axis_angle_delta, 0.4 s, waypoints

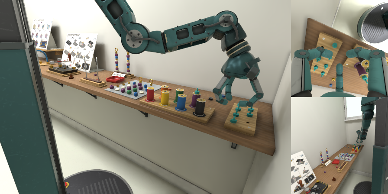R 478 -328 80, -1 0 -100, -36 93 1, 39, tips 0 -28 136, 24 14 137, -24 14 136. Base. Camera 12 -619 278, 43 83 -36, 89 -46 3

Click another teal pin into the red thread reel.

position: 1.1 -2.1 -2.7; rotation: -0.07 -0.03 1.00 6.4; gripper: 3.9; thumb: 0.0 0.0 0.0; index: -0.1 -0.1 0.0; middle: -0.1 0.0 0.1
base: 0.0 0.0 0.0
